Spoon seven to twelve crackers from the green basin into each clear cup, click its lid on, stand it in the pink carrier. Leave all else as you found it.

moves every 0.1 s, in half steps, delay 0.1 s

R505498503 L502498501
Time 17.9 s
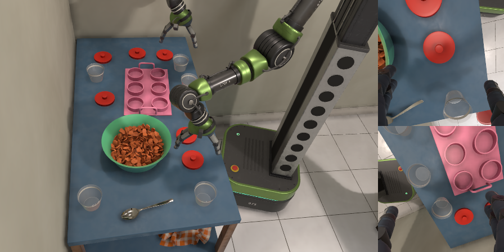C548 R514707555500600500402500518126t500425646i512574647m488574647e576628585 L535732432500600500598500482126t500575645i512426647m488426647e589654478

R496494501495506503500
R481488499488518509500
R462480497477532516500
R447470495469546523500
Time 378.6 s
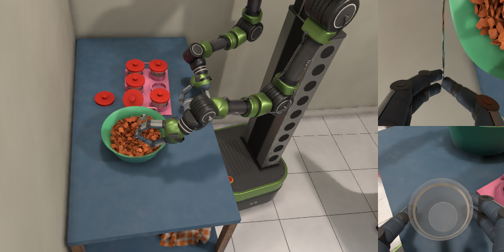C548 R533753503474564428406501534070t500456646i512543647m488543647e599712603 L483720432402518494519591463000t500509644i512495646m488494646e610711482

Rt500499500i500500499m500495500
Rt500501500i500499500m500499500
Rt500505500i500497500m500497500
Rt500510499i500494500m500496500
Rt500511499i500493500m500494500
Ri500492499m500493499
Ri500491499m500492499
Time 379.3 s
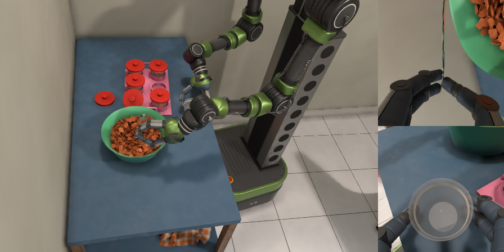C548 R533753503474564428406501534064t500459646i512541646m488539647e599712603 L483720432402518494519591463000t500509644i512495646m488494646e610711482

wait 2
R502476501 L488480509490498501500
R498452501 L470460518477498500500
R486426495 L446430531457498501500
R466410490500502500500 L430414541442496499500
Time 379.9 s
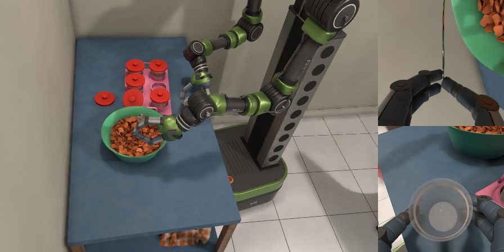C548 R533749503474564428406500534064t500459646i512541646m488539647e599712603 L481716434402518492520588457000t500509644i512495646m488494646e608711482

R435402482498504501500 L426414548431496497500
R407400475498508501500 L429424552428494494500t500475485i500520489m500524486
R382412475498510501500 L445446543438496493500
R369426480499514502500 L463464532453496494500
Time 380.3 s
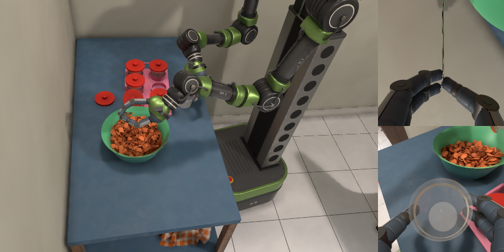C548 R522733500472564428407501537064t500459646i512541646m488539647e592713597 L468703441403516483523564427000t500509644i512495646m488495646e599709483

R357452490497516503500 L482480517472498497500
R351474498495516503500
R359496506491514504500
R373508510489512507500
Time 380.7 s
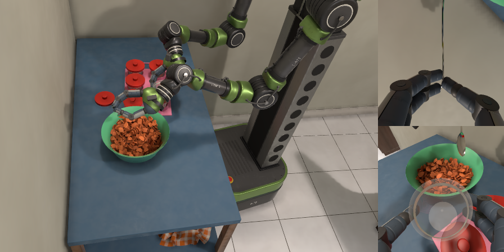C548 R497725498466562429410501544064t500459646i512541646m488539647e576712587 L464699444403515479526551418000t500509644i512495646m488495646e595708485

R402514511489510507500
R428514510491508506500
R460508506
hold
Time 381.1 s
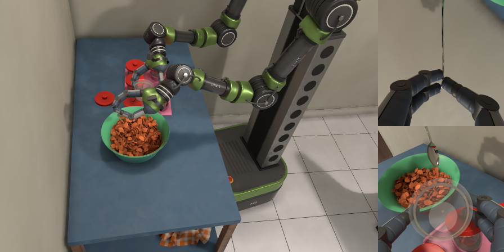C548 R480728499460557428413501549064t500459646i512541646m488539647e566710584 L464700444403515479526551418000t500509644i512495646m488495646e595708485

R496500501
L502498501
hold
R502498501
L500500515493502498500
